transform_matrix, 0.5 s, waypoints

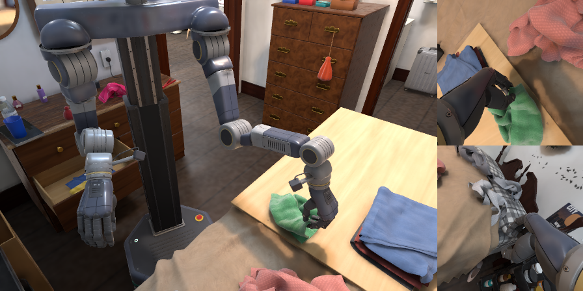R 434 -224 651, 24 -7 -97, 93 -26 25, 39, tips 15 20 124, 22 74 126, 4 74 125, -13 75 122, -28 77 109. L 561 307 570, -35 -11 -93, -88 -29 37, 0, tips 16 -44 122, 21 -58 125, 4 -57 124, -12 -54 122, -27 -56 110. Base. Camera 944 -159 1231, -74 34 -58, 42 91 0
right matrix: 0.264 0.933 0.245 0.434 0.964 -0.255 -0.068 -0.224 -0.001 0.254 -0.967 0.651; gripper: 0.039; thumb: 0.015 0.020 0.124; index: 0.022 0.074 0.126; middle: 0.004 0.074 0.125; ring: -0.013 0.075 0.122; little: -0.028 0.077 0.109
left matrix: 0.310 -0.884 -0.350 0.561 -0.951 -0.290 -0.110 0.307 -0.004 0.366 -0.930 0.570; gripper: 0.000; thumb: 0.016 -0.044 0.122; index: 0.021 -0.058 0.125; middle: 0.004 -0.057 0.124; ring: -0.012 -0.054 0.122; little: -0.027 -0.056 0.110
base: 0.000 0.000 0.000

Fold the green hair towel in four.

right matrix: 0.264 0.933 0.245 0.434 0.964 -0.255 -0.069 -0.224 -0.001 0.255 -0.967 0.651
left matrix: 0.293 -0.933 -0.211 0.520 -0.956 -0.286 -0.063 0.312 -0.002 0.220 -0.976 0.640; thumb: 0.016 -0.052 0.119; index: 0.021 -0.049 0.122; middle: 0.004 -0.055 0.123; ring: -0.012 -0.053 0.122; little: -0.027 -0.056 0.109
